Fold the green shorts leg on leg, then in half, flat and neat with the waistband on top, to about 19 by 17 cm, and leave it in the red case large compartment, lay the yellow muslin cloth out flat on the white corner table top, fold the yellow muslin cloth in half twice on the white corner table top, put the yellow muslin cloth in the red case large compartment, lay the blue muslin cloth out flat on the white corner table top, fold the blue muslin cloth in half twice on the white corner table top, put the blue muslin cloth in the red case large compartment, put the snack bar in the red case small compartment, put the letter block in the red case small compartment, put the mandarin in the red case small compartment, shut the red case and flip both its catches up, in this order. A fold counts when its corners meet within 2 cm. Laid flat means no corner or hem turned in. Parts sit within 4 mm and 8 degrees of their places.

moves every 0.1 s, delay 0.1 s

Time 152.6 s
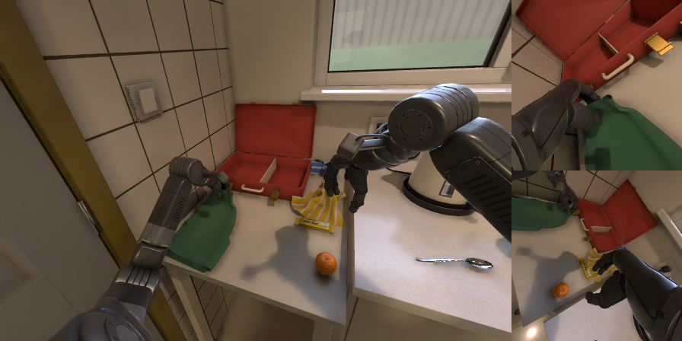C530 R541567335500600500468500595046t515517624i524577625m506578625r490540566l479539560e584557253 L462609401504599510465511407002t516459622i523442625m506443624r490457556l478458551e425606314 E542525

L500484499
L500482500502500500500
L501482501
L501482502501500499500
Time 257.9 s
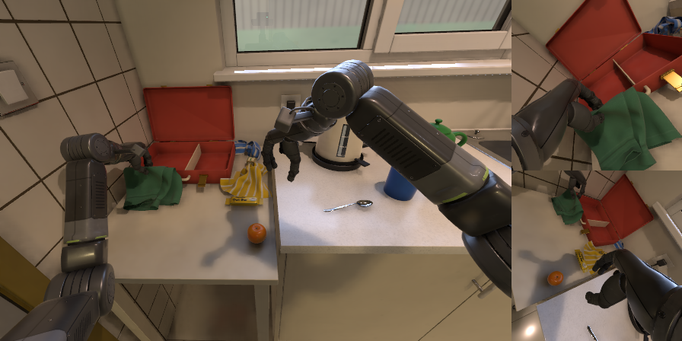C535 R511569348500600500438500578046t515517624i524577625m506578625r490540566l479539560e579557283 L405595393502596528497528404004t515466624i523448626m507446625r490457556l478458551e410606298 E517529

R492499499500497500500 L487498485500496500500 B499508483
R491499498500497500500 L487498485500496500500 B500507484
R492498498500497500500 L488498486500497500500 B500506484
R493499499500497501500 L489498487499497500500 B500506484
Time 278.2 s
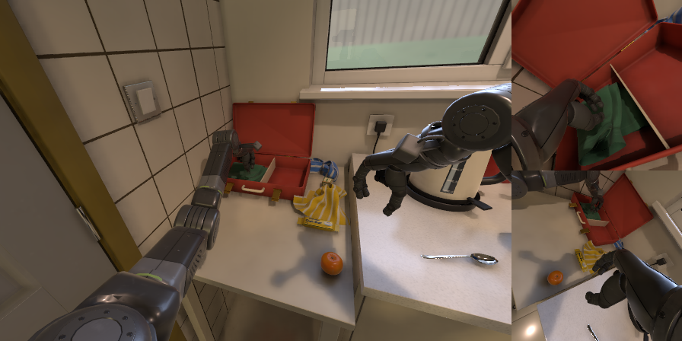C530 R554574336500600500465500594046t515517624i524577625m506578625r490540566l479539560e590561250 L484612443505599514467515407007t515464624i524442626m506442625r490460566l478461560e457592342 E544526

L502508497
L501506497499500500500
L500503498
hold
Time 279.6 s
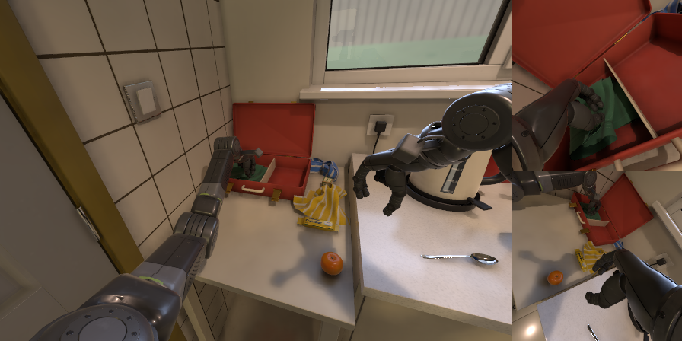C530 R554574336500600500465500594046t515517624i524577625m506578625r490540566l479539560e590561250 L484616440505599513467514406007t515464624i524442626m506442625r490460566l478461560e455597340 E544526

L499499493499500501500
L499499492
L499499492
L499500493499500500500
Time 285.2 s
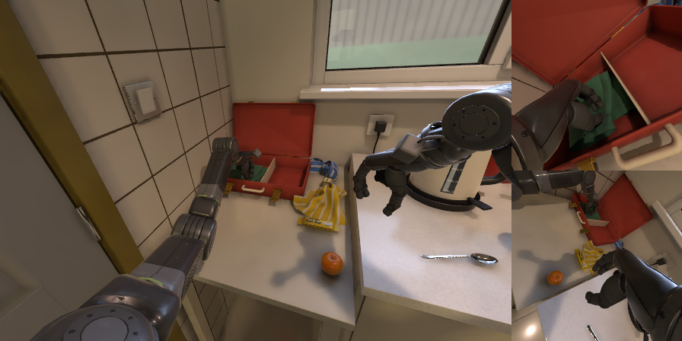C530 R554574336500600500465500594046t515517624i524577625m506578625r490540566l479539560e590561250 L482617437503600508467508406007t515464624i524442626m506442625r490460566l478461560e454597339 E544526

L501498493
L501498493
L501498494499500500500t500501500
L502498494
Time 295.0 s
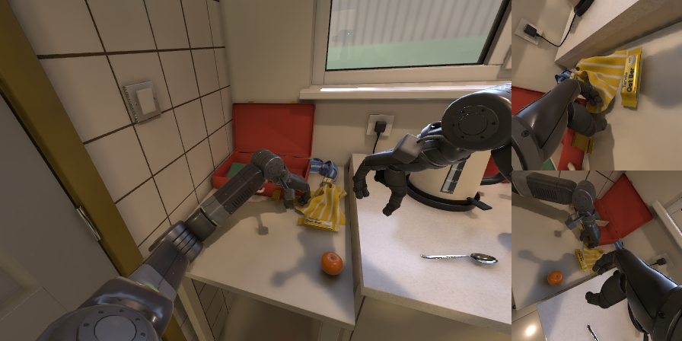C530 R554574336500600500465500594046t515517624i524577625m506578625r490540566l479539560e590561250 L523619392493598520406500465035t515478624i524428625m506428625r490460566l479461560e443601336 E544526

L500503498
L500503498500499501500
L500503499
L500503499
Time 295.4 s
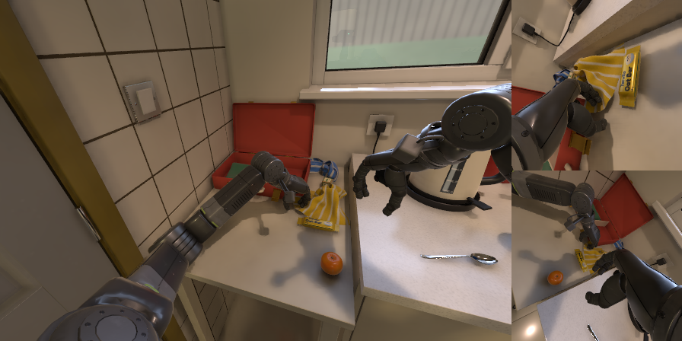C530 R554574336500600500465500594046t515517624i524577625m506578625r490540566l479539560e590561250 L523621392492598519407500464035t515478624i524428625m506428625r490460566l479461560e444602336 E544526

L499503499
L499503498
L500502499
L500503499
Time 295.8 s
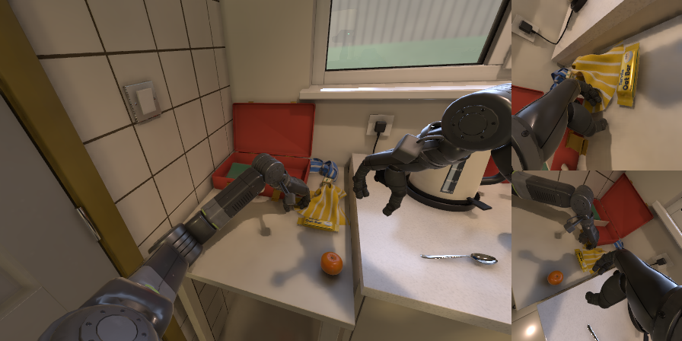C530 R554574336500600500465500594046t515517624i524577625m506578625r490540566l479539560e590561250 L523622391492598520407500464035t515478624i524428625m506428625r490460566l479461560e443602336 E544526

L500498499
Li500499501
hold
hold
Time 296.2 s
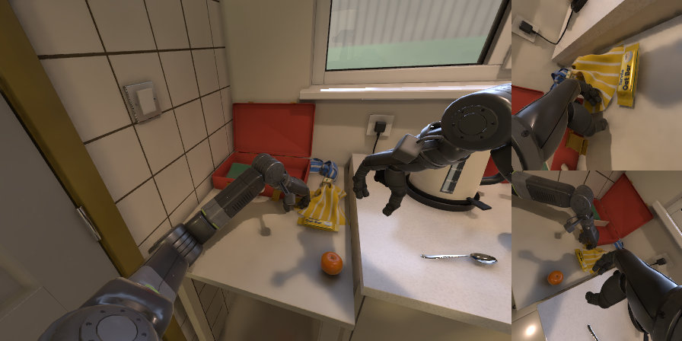C531 R553568331500600500465500594046t515517624i524577625m506578625r490540566l479539560e589555245 L522617387492598519407500464035t515478624i524428625m506428625r490460566l479461560e443596331 E544526

hold
hold
L500500499
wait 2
L500501499
L499501499t500499500i500501500
L498501499t500494499i500504499m500503499r500500499l500500499
L497501498t500489498i500506499m500505499r500500497l500500497
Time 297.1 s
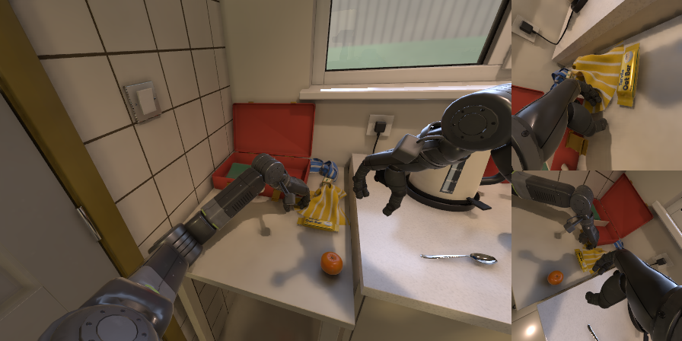C531 R553568331500600500465500594046t515517624i524577625m506578625r490540566l479539560e589555245 L522617387493598520407500464030t515474624i523429625m506429624r490460565l479461559e442597331 E544526

L497501498t501488498i499507499m500506499l501500497
L497500498t500493499i500505499r500500497l501499497
L497500498t500494499i500506499m500504499r500500497l501499497
L497500497t500498500i500504500m500502500r500500497
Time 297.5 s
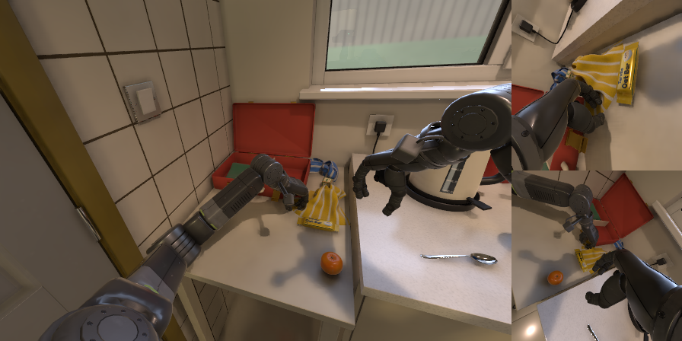C530 R554574336500600500465500594046t515517624i524577625m506578625r490540566l479539560e590561250 L522623391492598520407500464015t516465622i523435624m506435624r490460562l479460555e442602335 E544526

L497500497t500495499i500505500m500504500r500500497l500500498
Lt500498500i500503500m500502500r500500497l500500498
L497500498t500495499i500505499m500504499l500500498
Lt500498500i500503500m500502500r500499498l500499498
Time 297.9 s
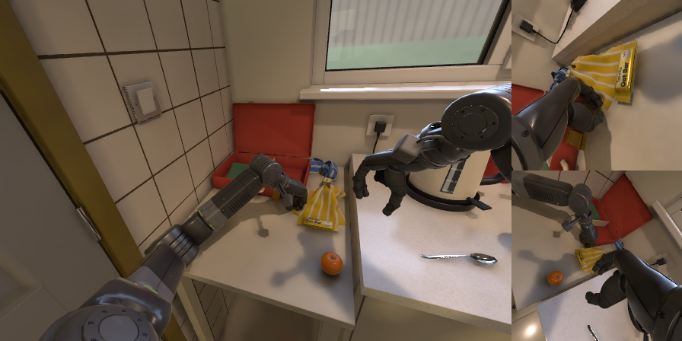C531 R553568331500600500465500594046t515517624i524577625m506578625r490540566l479539560e589555245 L520617386492598520407500464007t516461622i523439624m506438623r490460558l479460553e440597330 E544526

Lt500496499i500504499m500503499
Lt500496499i499504500m500503500l500499499
Li499504499m500503500r499499499l500499499
Lt500497500m500503500
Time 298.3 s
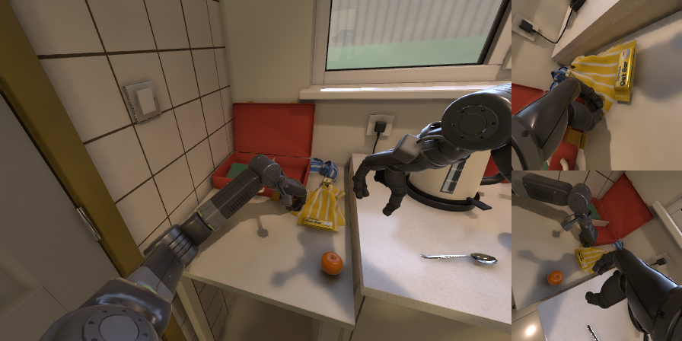C530 R554574336500600500465500594046t515517624i524577625m506578625r490540566l479539560e590561250 L521623391492598519407500464000t516456621i522444624m506442623r490459557l478459551e441602335 E544526

Lt500497500i500503500r499499499
L499500499t500501501i501500501m500500501r500498499
Lt500499500i500502500m500501500
Lt501497499i500503499m500503499
Lt501495498i500504499m500504499
L500499499
Li499504499
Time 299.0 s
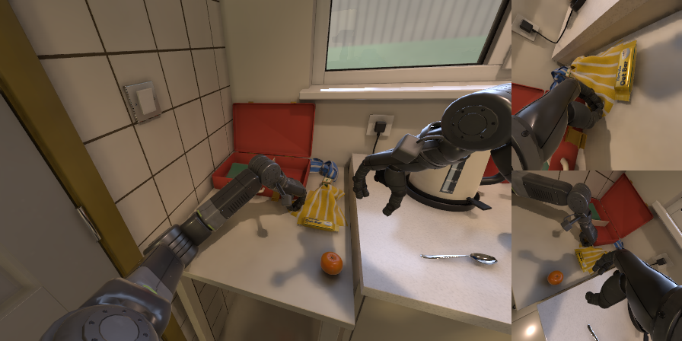C531 R553568331500600500465500594046t515517624i524577625m506578625r490540566l479539560e589555245 L520617386492598519407500464000t516455621i523446624m506446623r490457556l478458551e440597330 E544526

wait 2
Lt501495499
hold
Lt499508503i501496501m500497502r500501502l500501502
Lt499503503i501501501m500501502r500503510l501503509
L500498499
L500498499t500497501m500504501
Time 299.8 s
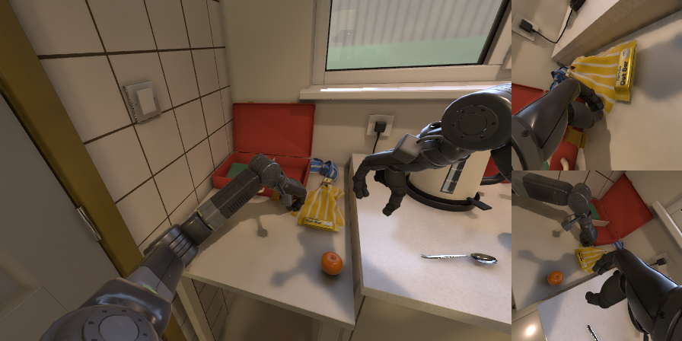C531 R553568331500600500465500594046t515517624i524577625m506578625r490540566l479539560e589555245 L520617386492598520407500464000t515459625i524446625m506446625r490460564l479461558e440596330 E544526

L500496498499500499500t500495500i500504500m500505500r500500502
L500494498t500495500m500506500
L499491499499500499500t500501499i500497500m500497499
L500490499498500499500t500509498i500490500m500490499
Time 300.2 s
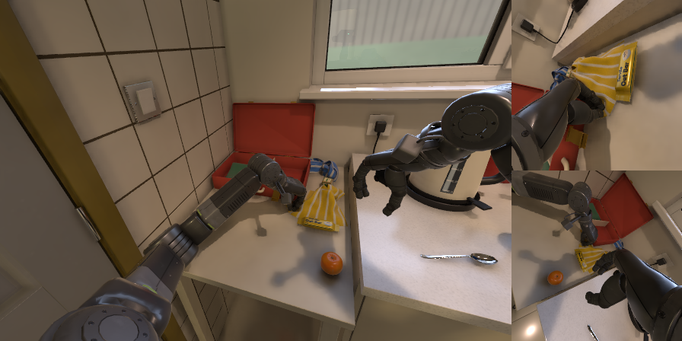C530 R554574336500600500465500594046t515517624i524577625m506578625r490540566l479539560e590561250 L520621391493598518407500464000t515458626i524449625m507449627r490460566l479461560e441602335 E544526

L500491498498499499500t500513499i501488500m500486499
L500491498497496498500t500519500i500484500m500483500
L500491498496492498500i500488500
L500491497496490498500
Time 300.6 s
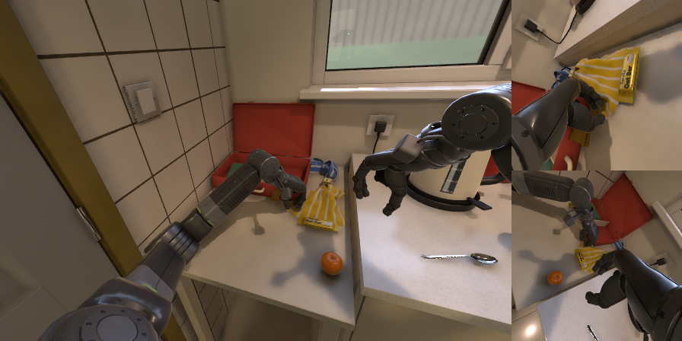C530 R554574336500600500465500594046t515517624i524577625m506578625r490540566l479539560e590561250 L520618391495599514408501461027t515474625i524432625m507432625r490460566l479461560e442601336 E544526

L500491497496489498500
L499491497496489497500
L499492496496490497500
L500494496497492498500
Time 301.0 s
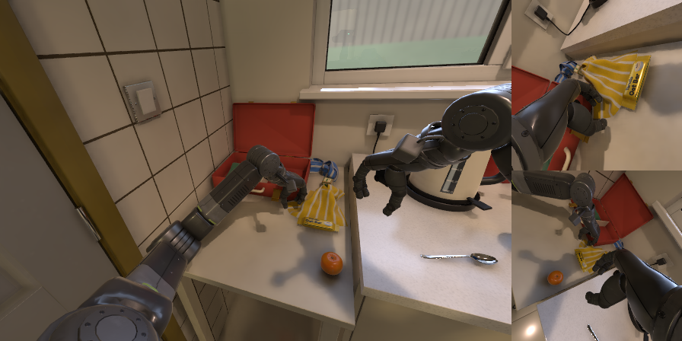C530 R554574336500600500465500594046t515517624i524577625m506578625r490540566l479539560e590561250 L520615389497600507416501446035t515478625i524428625m507428625r490460566l479461560e442601336 E544526

L500495497498495499500
L500496498499497500500
hold
hold
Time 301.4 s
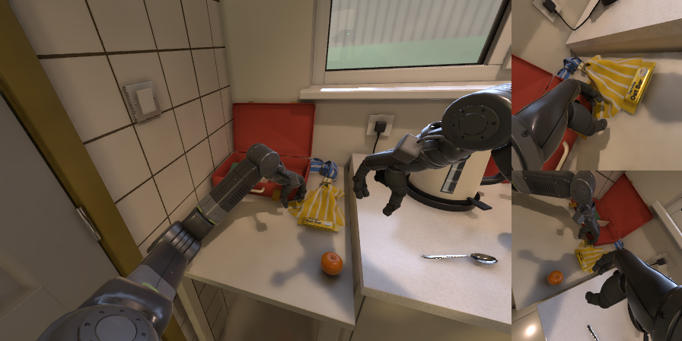C530 R554574336500600500465500594046t515517624i524577625m506578625r490540566l479539560e590561250 L520614389497600505419501441035t515478625i524428625m507428625r490460566l479461560e443601336 E544526

L500499499500501500500t500499500i499501500m500501500
L501500500501503499500
L502500501502505498500
L504502502504508496500
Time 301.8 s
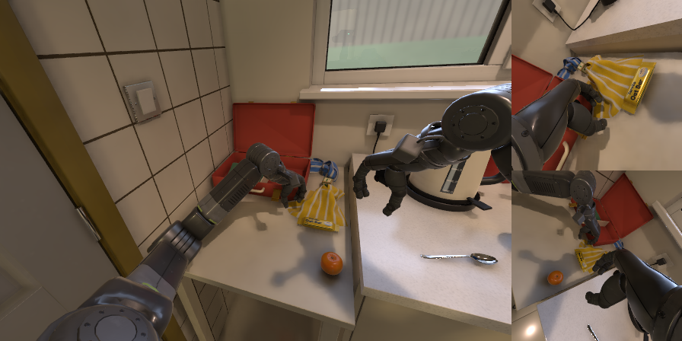C530 R554574336500600500465500594046t515517624i524577625m506578625r490540566l479539560e590561250 L521614389498600505417501444034t515478625i523429625m507429625r490460566l479461560e443601336 E544526

L505502503506510495500
L506502504506512495500
L506502505506512495500
L506503505506513494500
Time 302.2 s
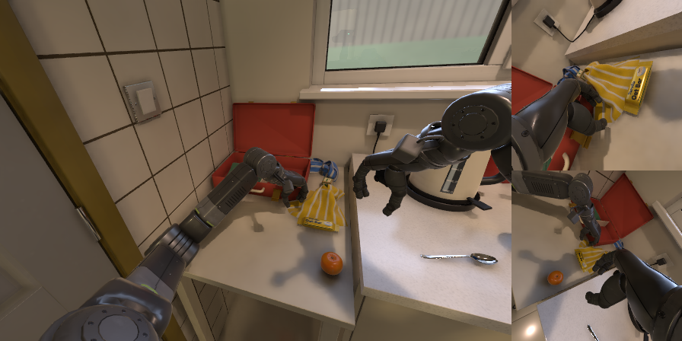C530 R554574336500600500465500594046t515517624i524577625m506578625r490540566l479539560e590561250 L523615391506599512411510457034t515478625i523429625m507429625r490460566l479461560e441602335 E544526

L506503504506512494500
L505502503505510495500
L504501502504507497500
hold
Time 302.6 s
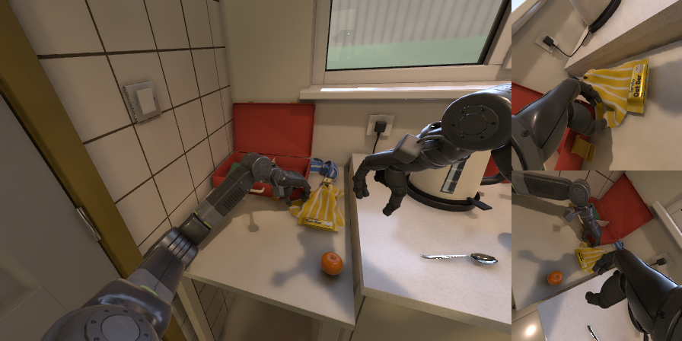C530 R554574336500600500465500594046t515517624i524577625m506578625r490540566l479539560e590561250 L526617394515597518406520472034t515478625i523429625m507429625r490460566l479461560e441604334 E544526

hold
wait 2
L500499498
L500500498
L500501498
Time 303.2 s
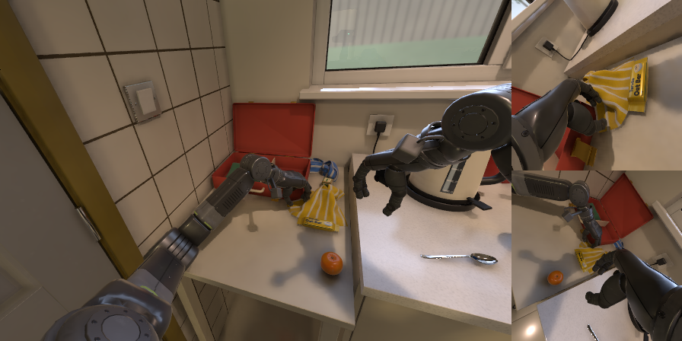C530 R554574336500600500465500594046t515517624i524577625m506578625r490540566l479539560e590561250 L526617394516597519406520474034t515478625i523429625m507429625r490460566l479461560e441604334 E544526

L500502499
L500502499
L500502499
L500502498
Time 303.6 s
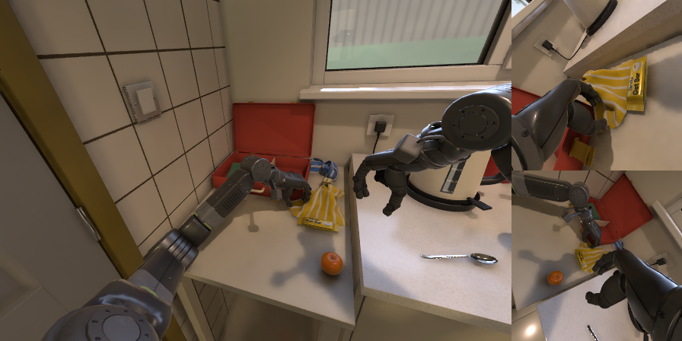C530 R554574336500600500466500594046t515517624i524577625m506578625r490540566l479539560e590561250 L526619394516597519406520474034t515478625i523429625m507429625r490460566l479461560e440604334 E544526

L500503498
L500498499
hold
hold
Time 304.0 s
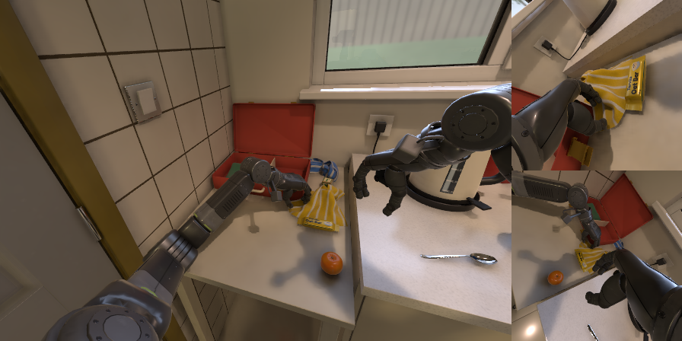C531 R553568331500600500465500594046t515517624i524577625m506578625r490540566l479539560e590555245 L525613389516597519406521473034t515478625i523429625m507429625r490460566l479461560e440599329 E544526

hold
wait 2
L500499498
L500498497
L500498496
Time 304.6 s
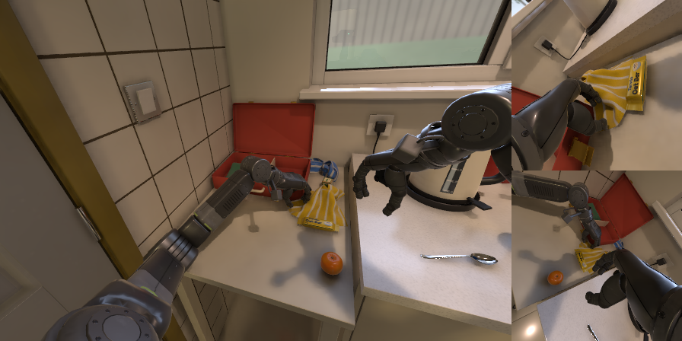C530 R554574336500600500465500594046t515517624i524577625m506578625r490540566l479539560e590561250 L526619394516597519406520474034t515478625i523429625m507429625r490460566l479461560e440605334 E544526

L500498494
L501498493501500500500
L501498493
L501498494
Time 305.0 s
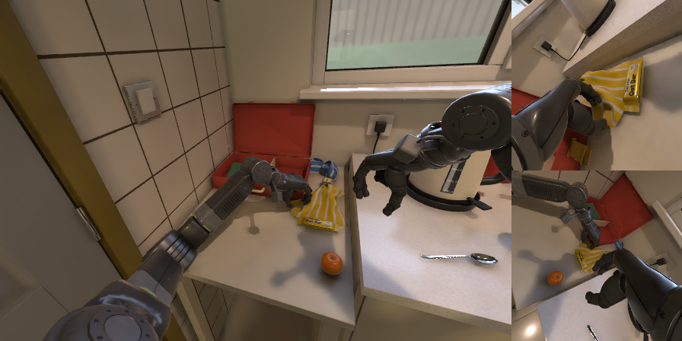C530 R554574336500600500465500594046t515517624i524577625m506578625r490540566l479539560e590561250 L526619392516597520406521474034t515478625i523429625m507429625r490460566l479461560e439605333 E544526

L500499494
L500498494
L500498495501500500500
hold
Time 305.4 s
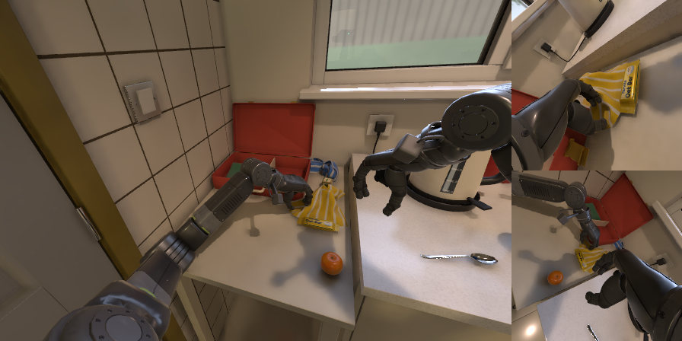C530 R554574336500600500466500594046t515517624i524577625m506578625r490540566l479539560e590561250 L526618390516597520406521474034t515478625i523429625m507429625r490460566l479461560e438605332 E544526

L500499498
L500499498
L500500498
L500500498
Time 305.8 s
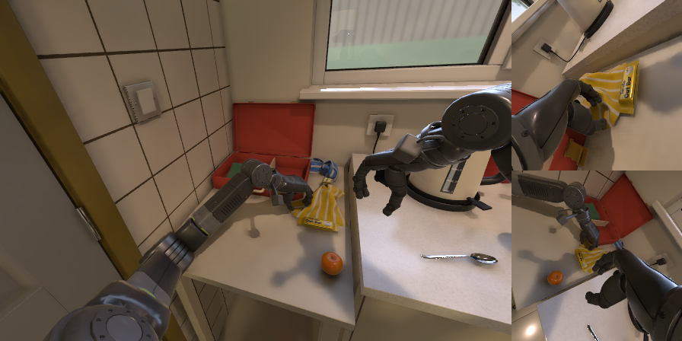C530 R554574336500600500466500594046t515517624i524577625m506578625r490540566l479539560e590561250 L526619390516597520406521474034t515478625i523429625m507429625r490460566l479461560e438606332 E544526

L500501499
L501503499
L501504499
L500504498
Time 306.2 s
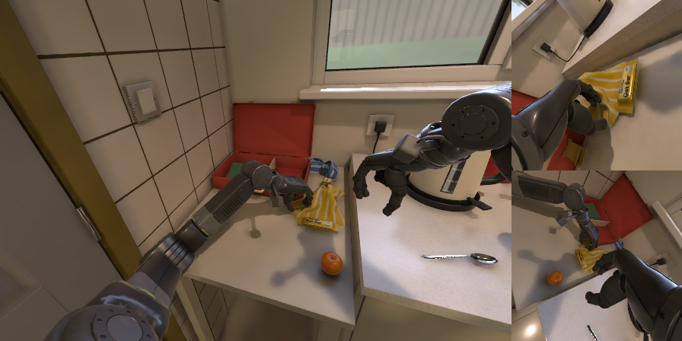C530 R554574336500600500465500594046t515517624i524577625m506578625r490540566l479539560e590561250 L526620390516597520406521474034t515478625i523429625m507429625r490460566l479461560e438606332 E544526

L500504498
L500504498
L500498499
hold
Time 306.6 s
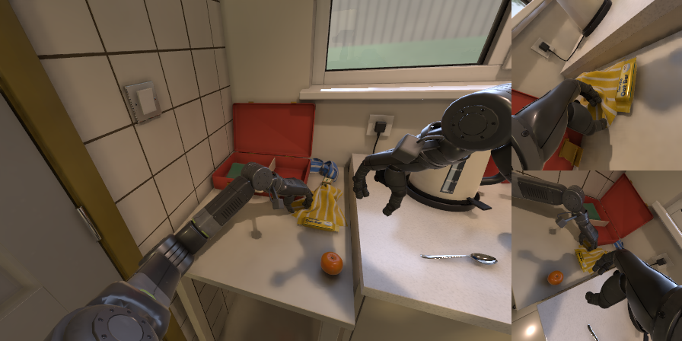C531 R553568331500600500465500594046t515517624i524577625m506578625r490540566l479539560e590555245 L526616384516597520406521474033t515477625i523429625m507429625r490460566l479461560e438601327 E544526

hold
hold
hold
hold
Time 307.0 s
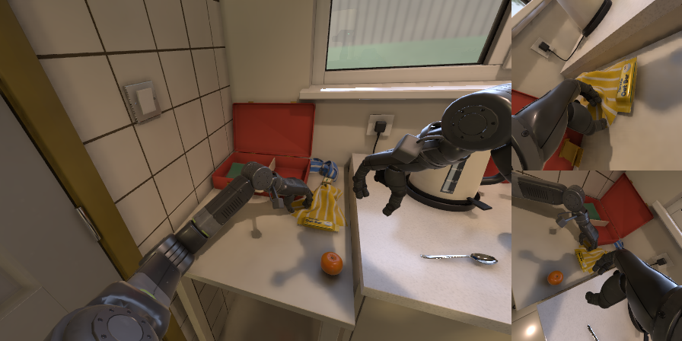C530 R554574336500600500465500594046t515517624i524577625m506578625r490540566l479539560e590561250 L526621390516597520406521474033t515477625i523429625m507429625r490460566l479461560e438606332 E544526

hold
L499499498500500499500
L497500498501500497500
L495500498501500496500
L494500498501500495500t500501500
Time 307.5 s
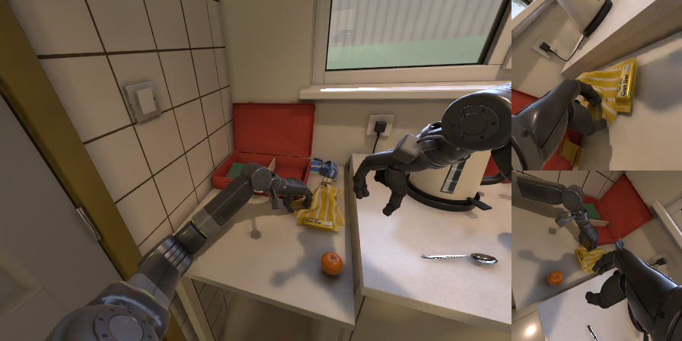C530 R554574336500600500465500594046t515517624i524577625m506578625r490540566l479539560e590561250 L526621390518596521406524474032t515476624i523429625m507429625r490460566l479461560e436607330 E544526

L493500497500500495500
L492501497500501496500t500503500
L492501497500501497500t500505500
L492502497
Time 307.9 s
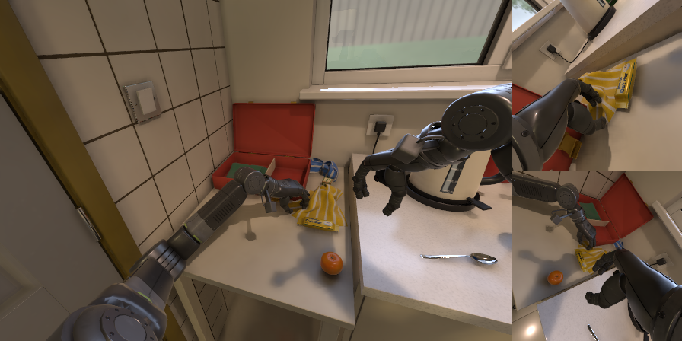C531 R553568331500600500465500594046t515517624i524577625m506578625r490540566l479539560e589555245 L522616384525595521408530474030t515474624i523429625m507429625r490460566l479461560e432603323 E544526

L492502497t500507501
L492502497499500500500t500508501
L492502497t500509502
L491503497499500500500
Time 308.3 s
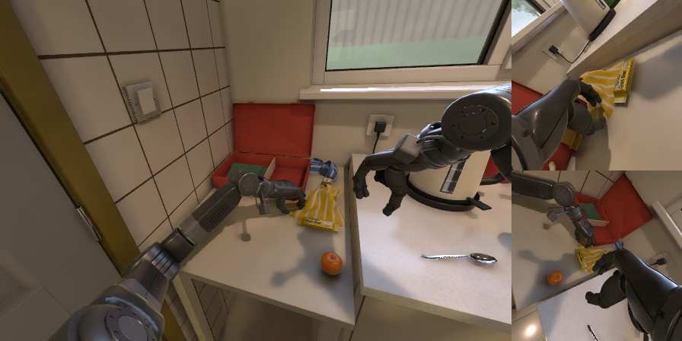C531 R553568331500600500465500594046t515517624i524577625m506578625r490540566l479539560e589555245 L520616383526594521408531474030t515474623i523429625m507429625r490460566l479461560e429603322 E544526

L491503498499501500500t500510502
L491503497t500511502
L492504497499500500500t500512502
L492504497499500500500t500513502
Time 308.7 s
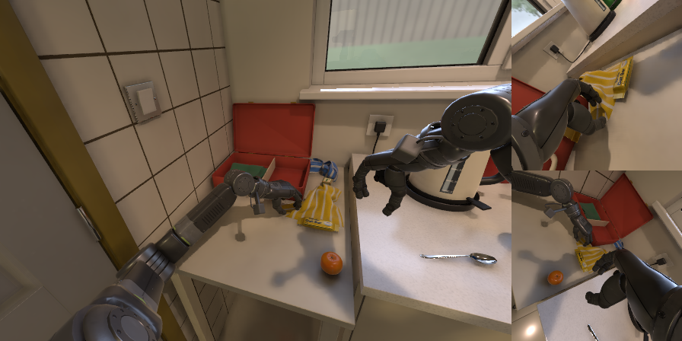C531 R553568331500600500465500594046t515517624i524577625m506578625r490540566l479539560e589555245 L517616383527594520408531475029t515473624i523429625m507429625r490460566l479461560e426602321 E544526

L493504497t500514501
L494504497t500515501
L496504498t500516501
Lt500516501
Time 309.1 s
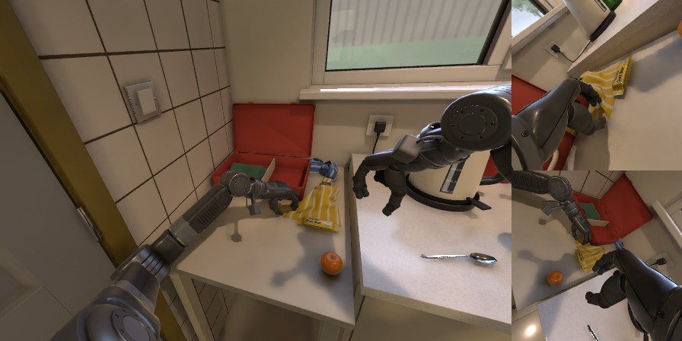C531 R553568331500600500465500594046t515517624i524577625m506578625r490540566l479539560e589555246 L515616383527594519409532474031t515475624i523429625m507429625r490460566l479461560e424602321 E544526

L498504499499500500500
Lt500516502
hold
hold
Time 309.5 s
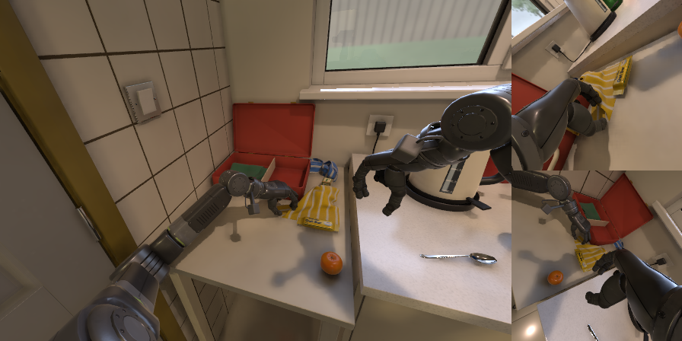C531 R553568331500600500465500594046t515517624i524577625m506578625r490540566l479539560e589555246 L514615383528594519409532474033t515477624i523429625m507429625r490460566l479461560e424602321 E544526

L499500498500500501500t500505501i500502500m500502500
L498501497500500502500t500497499m500503499
L497500496500500502500t500489497i500505499m499506498r500500497l500500498
L497497496501501503500t501486497i500506499m499506498
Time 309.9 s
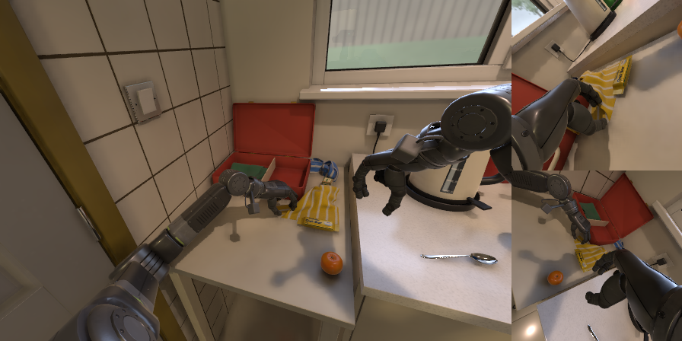C531 R553568332500600500465500594046t515517624i524577625m506578625r490540566l479539560e589555245 L513616382526595519408530474026t515473624i523432625m506432624r490460565l479461559e423601321 E544526

L499495498501502505500t501491498i500504499r500500497l501500497
L499495502501503507500t499508502i500497501m500496502r500500502l500500502
L500498505501503508500r500500502l500500502
L500499504501502506500r500500502
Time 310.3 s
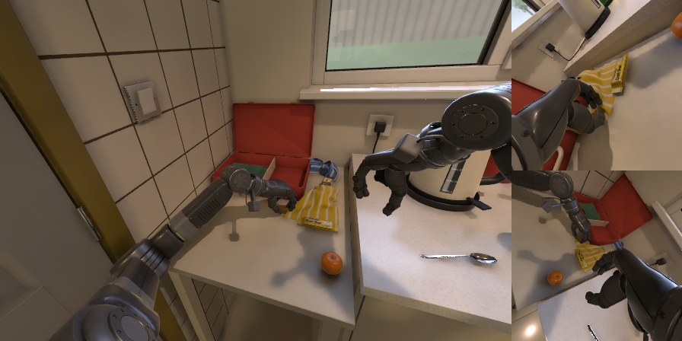C531 R553568332500600500465500594046t515517624i524577625m506578625r490540566l479539560e589555245 L513615383518596519405522477025t515473624i523432625m506432625r490460565l479461559e425599324 E544526

Lr500500501
hold
hold
hold
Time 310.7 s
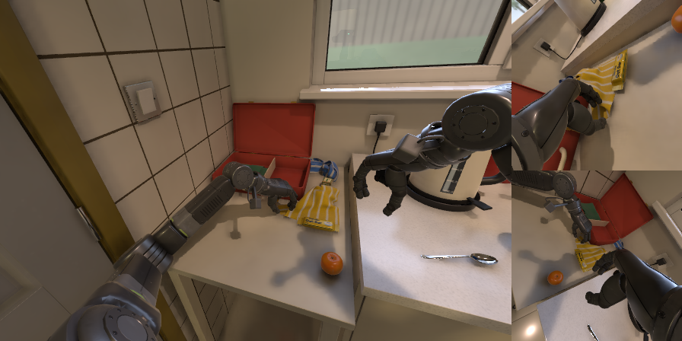C530 R554574336500600500466500594046t515517624i524577625m506578625r490540566l479539560e590561250 L513620388516597519404520478029t514476624i523431626m506431626r490460566l479461559e426603329 E544526

hold
L501499499500500501500
L502499500
L502500500500501502500
L502500500
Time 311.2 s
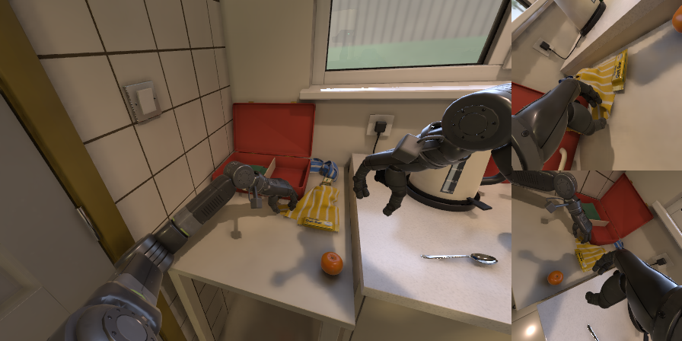C530 R554574336500600500465500594046t515517624i524577625m506578625r490540566l479539560e590561250 L514621389515597519404519479029t514476624i523431626m506431626r490460566l479461559e427603330 E544526

L502500500501501502500
L502500501501501503500
L502500501
L502500501500501502500
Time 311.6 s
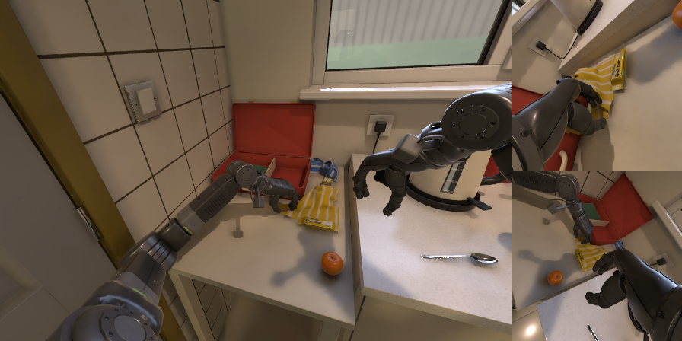C530 R554574336500600500465500594046t515517624i524577625m506578625r490540566l479539560e590561250 L515621390512597519403516480029t514476624i523431626m506431626r490460566l479461559e429603331 E544526

L502500500500501502500
L502500500500501503500
L502500500500501503500
L502500501501501502500
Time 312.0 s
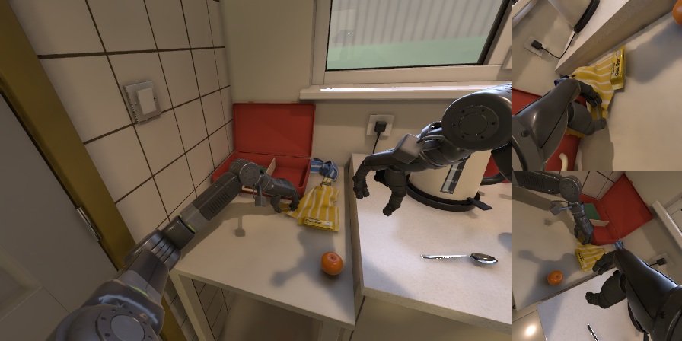C530 R554574336500600500465500594046t515517624i524577625m506578625r490540566l479539560e590561250 L515622390509598519402512481029t514476624i523431626m506431626r490460566l479461559e431602332 E544526

L502500501501501502500
L500498499500500500500
L499498498500500500500
hold
